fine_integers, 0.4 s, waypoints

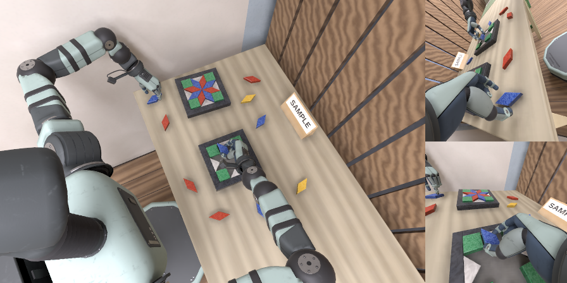R 446 100 53, -36 53 -77, 83 56 0, 13, tips 13 21 104, 12 56 105, 6 37 53, -8 35 48. L 347 451 35, 0 0 -100, -49 87 0, 31, tips 12 -9 105, 13 -69 106, 5 -37 62, -8 -34 55. Base. Camera 234 -135 906, 21 31 -93, 83 -56 0
44599,10041,5256,-11788,-22023,-4227,1310,1270,2123,10407,1246,5650,10479,551,3737,5314,-829,3546,4750,34713,45111,3517,-7868,30394,-10,3121,1231,-927,10455,1260,-6928,10557,534,-3687,6187,-841,-3354,5525,0,0,0

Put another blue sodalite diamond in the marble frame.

44589,10041,5270,-11785,-22025,-4226,0,1362,3183,10135,1485,4676,10248,553,3744,5313,-825,3470,4807,34716,45108,3075,-7890,30371,7,3095,1221,-953,10454,1272,-6960,10565,536,-3692,6134,-843,-3375,5516,12,-5,0
